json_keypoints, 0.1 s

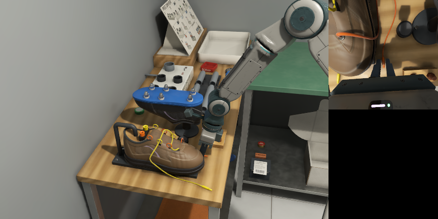R 590 -28 24, 23 6 -97, 30 -95 1, 14. Camera 184 746 786, 49 -68 -55, -83 -55 -6
{"arm": {"points": [563.0, -36.1, 140.8, 585.3, -12.1, 24.2, 595.6, -44.5, 24.4]}}

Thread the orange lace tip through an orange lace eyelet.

{"arm": {"points": [564.0, -36.3, 130.7, 586.4, -12.2, 14.1, 596.6, -44.7, 14.3]}}
